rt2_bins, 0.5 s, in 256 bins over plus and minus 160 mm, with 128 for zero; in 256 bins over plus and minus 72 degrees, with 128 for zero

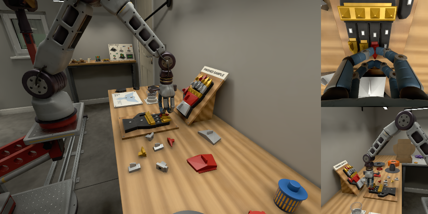R 801 -159 57, 2 1 -100, 1 100 1, 0, tips 18 -6 145, 18 9 145, -18 4 146, -18 -6 145. Base. Camera 519 -801 409, 33 84 -43, 93 -36 0

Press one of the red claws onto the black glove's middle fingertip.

0 129 128 129 128 128 128 255 128 103 144 128 163 153 128 161 155 128 95 153 128 128 128
